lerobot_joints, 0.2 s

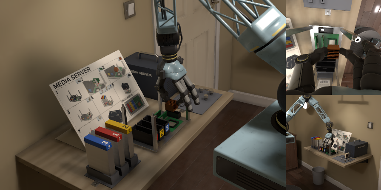R joints -17 43 -38 114 41 38 122, 633 -136 127, -3 -1 -100, -98 -19 3, 32, tips 0 -28 175, 30 95 176, 0 27 177, -30 95 176. Torso joints 570. Base. Camera -202 776 796, 66 -59 -46, -70 -71 -8
{"j1.pos": -16.7, "j2.pos": 43.1, "j3.pos": -37.6, "j4.pos": 114.3, "j5.pos": 40.7, "j6.pos": 37.8, "j7.pos": 121.9, "grip.pos": 21, "thumb_x.pos": 0.0, "thumb_y.pos": -28.4, "thumb_z.pos": 174.6, "index_x.pos": 30.3, "index_y.pos": 94.8, "index_z.pos": 176.1, "middle_x.pos": 0.0, "middle_y.pos": 27.2, "middle_z.pos": 177.1, "ring_x.pos": -30.3, "ring_y.pos": 94.7, "ring_z.pos": 176.4, "t1.pos": 570.2, "forward.pos": 0.0, "left.pos": 0.0, "turn_left.pos": 0.0}

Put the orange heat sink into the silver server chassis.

{"j1.pos": -14.0, "j2.pos": 46.2, "j3.pos": -34.2, "j4.pos": 114.2, "j5.pos": 43.9, "j6.pos": 34.4, "j7.pos": 119.5, "grip.pos": 12, "thumb_x.pos": 0.0, "thumb_y.pos": 9.4, "thumb_z.pos": 155.9, "index_x.pos": 30.3, "index_y.pos": 95.2, "index_z.pos": 176.5, "middle_x.pos": 0.0, "middle_y.pos": -29.9, "middle_z.pos": 142.1, "ring_x.pos": -30.3, "ring_y.pos": 94.6, "ring_z.pos": 176.5, "t1.pos": 570.4, "forward.pos": 0.0, "left.pos": 0.0, "turn_left.pos": 0.0}
